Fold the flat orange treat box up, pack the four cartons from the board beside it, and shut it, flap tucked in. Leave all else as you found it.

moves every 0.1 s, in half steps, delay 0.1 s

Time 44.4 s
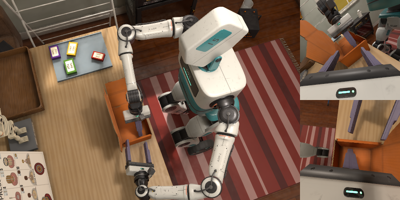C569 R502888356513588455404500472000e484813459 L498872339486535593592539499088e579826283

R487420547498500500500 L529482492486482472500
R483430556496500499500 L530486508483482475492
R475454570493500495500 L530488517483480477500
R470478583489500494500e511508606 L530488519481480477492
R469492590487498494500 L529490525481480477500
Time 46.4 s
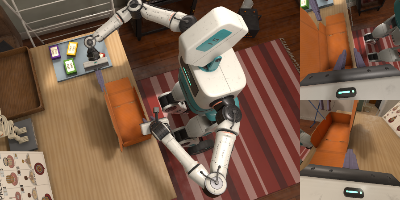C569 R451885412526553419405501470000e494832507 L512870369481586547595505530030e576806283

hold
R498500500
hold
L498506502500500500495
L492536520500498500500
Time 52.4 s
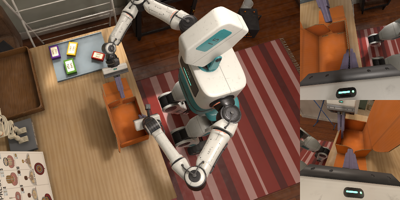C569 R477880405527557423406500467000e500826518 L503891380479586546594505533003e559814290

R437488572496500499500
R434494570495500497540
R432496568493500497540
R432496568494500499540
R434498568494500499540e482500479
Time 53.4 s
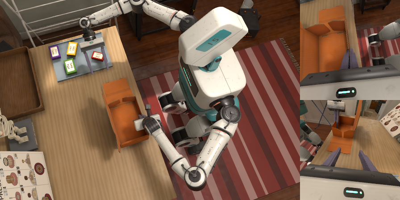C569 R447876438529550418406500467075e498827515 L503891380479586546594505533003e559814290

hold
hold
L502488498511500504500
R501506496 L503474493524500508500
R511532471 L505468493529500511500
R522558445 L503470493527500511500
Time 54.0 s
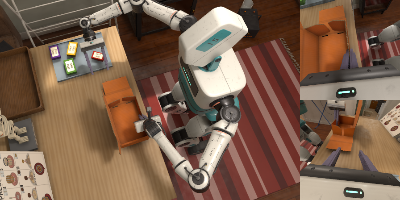C569 R448876437529550418406500467075e498827516 L503889380477582553594505533003e565816287

R528556425 L499482496516500507500
R530542413
R531532408
R532528414
R520512445 L500508500493500497500
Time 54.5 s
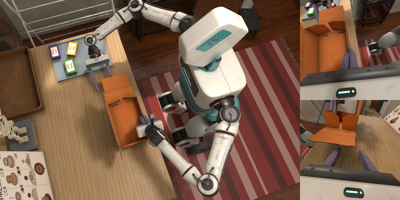C569 R455889417529550418406500467075e496834510 L503884379473573563594505534003e572818284

R508498478 L498518502485500495500e466482513
R501492494 L497522505480500494500
R503492493 L499522504480500494500
R502492491 L499522504480500494500
R502488491 L499520504483500495500
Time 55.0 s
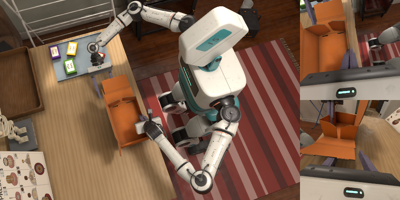C569 R458889408529550418406500467075e495834508 L503889380477582553594505533003e564815287

R508480480504500501500 L500512502487500496500
R514470467509500502500 L504506499493500495500
R518470458510494500500 L502504502498502492500
R520480457509488496500
R523488461509482492500
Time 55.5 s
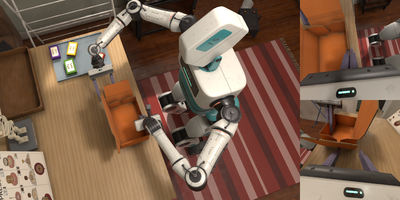C569 R461884402530555422406501465075e493830506 L503891380479586546594505534003e559814290

R524492469508476490500 L500500502500502498500
R516492478506472489500e472492422
R510490488506472487500
R505486493508480478500
R501482494510490469500
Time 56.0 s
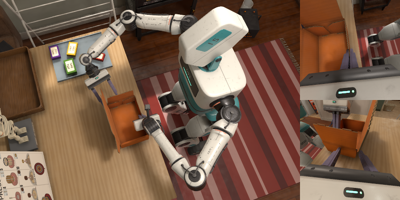C569 R465881395551556435417512445075e486828487 L503891380480586546594504533003e559814290

R500480490510500467500
R501480485510510469500
R501482484509520474500
R500486482510528480500
R501490484511532484500
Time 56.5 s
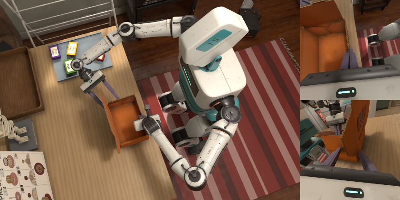C569 R466876392564545438423539449076e485830472 L503891380480586547594504533003e559814290

R501494484510534488500
R501500484508532500500
R503504485507528515500
R507508486503522526500
R510512490500516533500 L501500504
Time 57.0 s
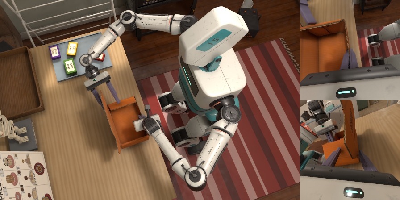C569 R466874388546549426414546476075e486827490 L503891380480586546594504534003e559814290

R509518494499510535500
R508520498496504533500
R502516502496502523500e509492525
hold
hold
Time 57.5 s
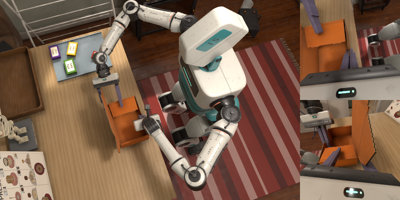C569 R468877386525557422403520484075e490824502 L503891380481586546594504533003e559814290

R498506502
L500500500500500500525
hold
hold
hold
hold
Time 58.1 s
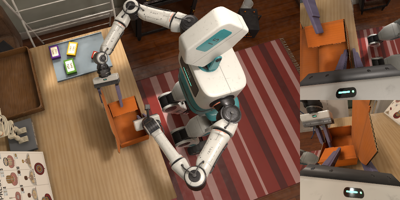C569 R468877386525557422403520484075e490824502 L503891380481586546594504533028e559814290

hold
L500494500
L500462500
L500428498
L500414498e511456496
L497420505500500498486
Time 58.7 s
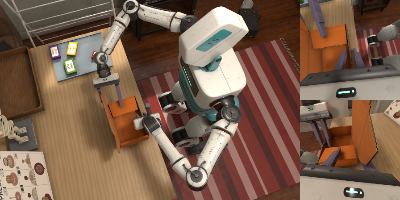C569 R468877386525557422403520484075e490824502 L503883380480586546594504533028e560810290

L469452520499500496500
L440486538497500495472
L428502547497500495500
L431506544497500495500
L458522525
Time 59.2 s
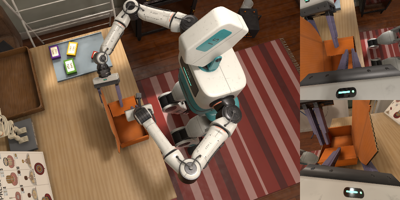C569 R468877386525557422403520484075e490824502 L492872387484588545594501533002e549804298

L485538507
L498546498
R497500505 L500542500e498514500
R489480518 L500528500
R481462536 L502512498500500500500
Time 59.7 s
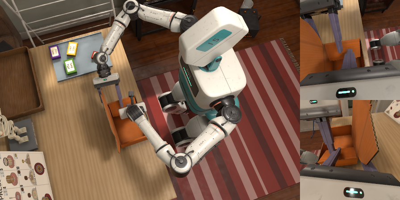C569 R468878387525557422403519484075e490824502 L487881391485588544594500533000e543808303

R472472567
R470492585500498502500
R497512570494490509500
R529526541489482516500
R540530525485480519500
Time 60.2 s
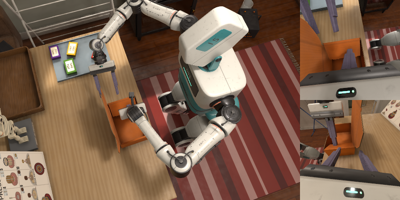C569 R463873403525557422403515481075e495823512 L487882391484588545594500533000e543809303

R537524521483480520500
R527512513483480518500
R513500502483480518500
R505492497481480518500
R503488493481480516500
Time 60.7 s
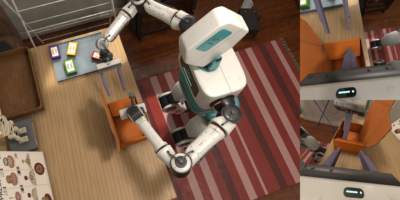C569 R471878408530550419408493462075e500828518 L487882391484588545594500533000e543809303

R502488491481480516500
R502488491481480516500e491510484
R503486493481482516500
R502486491481482516500
R501486494481480518500
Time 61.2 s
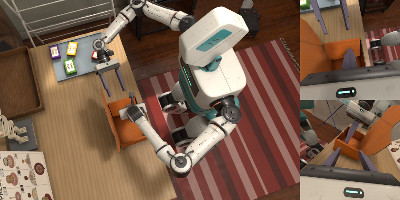C569 R472874406538540417419471449075e498832514 L487882391484588545594500533000e543809303

R504488489483482516500
R512500467489490508500
R518516446496496503500
R514532458
R506542480
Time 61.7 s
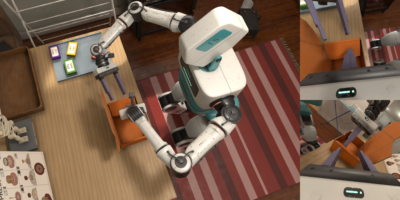C569 R475873399545534417430456444075e496836507 L487882391484588545594500533000e543809303

R501530496
hold
hold
L502518500
L504532499
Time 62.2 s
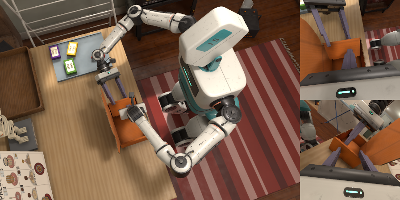C569 R475879396545534417430456444075e496839505 L487882390484588545594500533000e543809303

R502502498 L502536508
R501502496 L496532519
R503500495 L491522528
R505502493 L490516531
R507502484 L490506533
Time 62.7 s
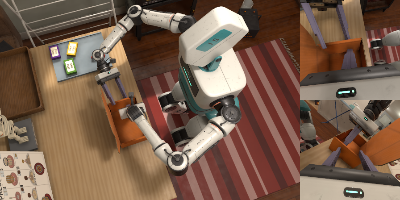C569 R475879396545534417430456444076e496839505 L486889393485589544594500533000e541812305

R511502475 L492504534
L492504534
R511504473497504496500
hold
hold
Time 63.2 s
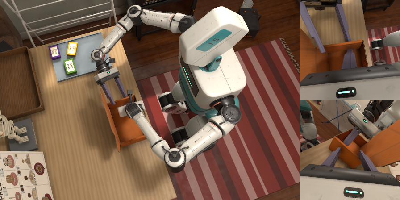C569 R475879396546535418432455442077e495839505 L485891396485589542594500533000e538813308

hold
R503508495499506496500 L496496513
R501514504501508494500 L496498511507502503500
R501524506503508493500 L498500509
R503532505505508493500e505504507 L497500505
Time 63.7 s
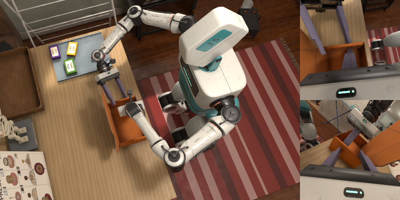C569 R476879396545534418431456443077e495839505 L485891397485589543594500533000e538813309

R503540505506506491500e505504505
R505544507508506490507
R505544507
R504544507
hold
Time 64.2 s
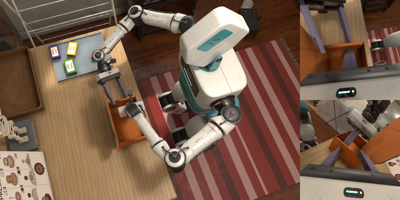C569 R476880396544531416429454446080e496840505 L485891396485588544595500533000e538814308

hold
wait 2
R501508506511508496510 L497498507
R496476509510510498503 L498496502500502500500
R487454535509510492500 L507486482500506500500
R476444564509510486500 L516470458500508500500
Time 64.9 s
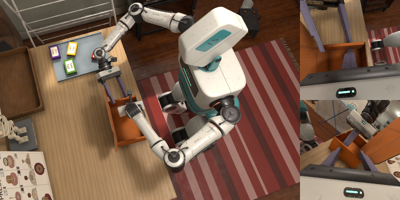C569 R475877398541533415427456447089e497838509 L485891397485589544595500531000e538814308

R475460570513516481500 L517444450
R473476558514524479500 L513424455e536460466
R474486546515528481500 L515418452e537456470
R477490539513528485500 L519426443495500497510
R478494533512530487500 L526446428491500496507
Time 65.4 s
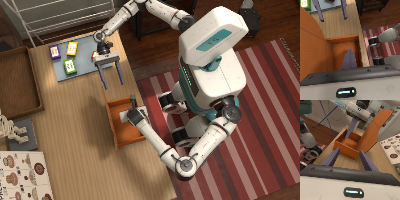C569 R468868414529538412412475460083e503830521 L489873383486589544596500529000e548806299

R478494533512530489497 L534464414487502494509
R478496533514530489500 L537476407487502494500
R476496533514530489500 L537480407485500495500
R476496533514530489500 L534482406485500495507
R478494533514530489500 L534482404484500493512e549482480
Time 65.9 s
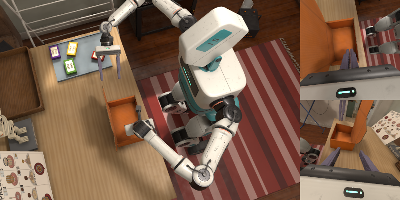C569 R462867424508547412402489485080e512823531 L498864359490594533596500529011e562801290

R478494533512530489500 L526478403482500493500
R478496535512530489500 L518472403482500493503
R478496535514530489497 L503468404482500493500
R478494535514530489500 L489464404482500493505
R479496537514532487500 L476458411482500493500
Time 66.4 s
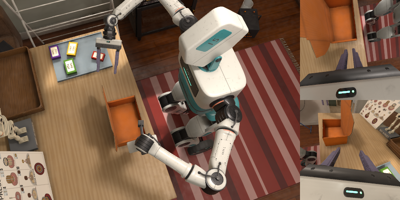C569 R456865433489558419401500513080e519818537 L503856332495598519596499529024e573797286

R479498537514532487500 L465454423482500493505
R481496536514530487500 L449448459480502494500
R479496539514530489500 L436446496478500494503
R479496539512530489500 L433448532478500494500e416452570
R481496536512530487497 L435454552481500496504e418454579
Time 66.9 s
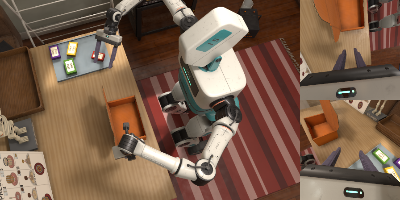C569 R450864444474570433410507542077e523815539 L490842321502600502596498529032e561790293

R481496536514530487500 L436456557483500497500
R481496538514530489500 L441460554485500497500
R483494538514532489500 L464476534
R483494538514532489500 L488492511496500501500
R483494536514530489500
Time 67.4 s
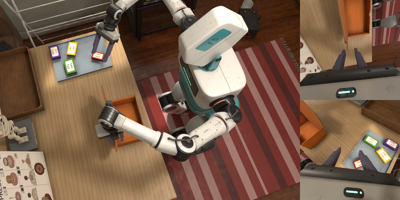C569 R445862454465580452427509568074e523814539 L476833333505599490596498529036e542781315

R483494538514530489500
R483494540514532489500e484488489 Le502502498
R483494540514532489497
R483494540514530489500 L500502500
R485496540512530487500
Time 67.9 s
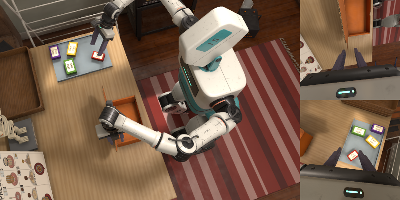C569 R441861465463589474451505587071e518812536 L476833333505599490596499529036e542781315

R485494540512530489500
R489494535514528489500
R492496522509518494500
hold
hold
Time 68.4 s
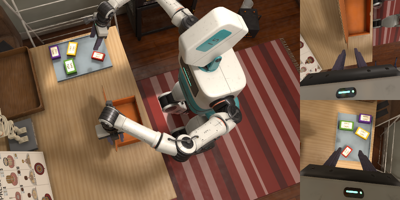C569 R438859473467594490472500596071e512810532 L476833333505599490596498529036e542781315

hold
R467516480500498500509
R437532461500498500518
R428540453502496498500
R428536453500496500527
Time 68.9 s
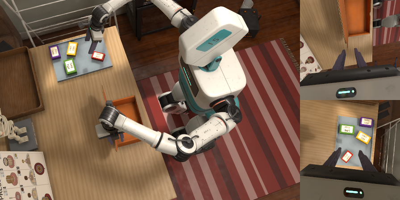C569 R429864468468594490471500596083e507811527 L476833333505599490596498529036e542781315

R428534455
R426536455500498502509
R426536454500496502500e455506425
R430534457
R458520474
